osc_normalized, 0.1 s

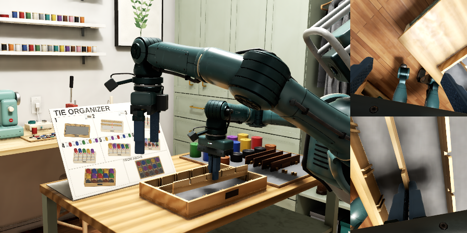R 413 -152 68, 1 2 -100, 81 -58 0, 4. L 533 183 242, 0 0 -100, 0 -100 0, 110. Base. Camera 289 1025 443, 21 -97 -16, -98 -21 2

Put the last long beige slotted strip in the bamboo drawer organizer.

[0.001, 0.001, -0.014, -0.010, 0.008, 0.000, 1.00, 0.000, 0.000, 0.000, 0.000, 0.000, 0.000, -1.00, 0.000, 0.000, 0.000]
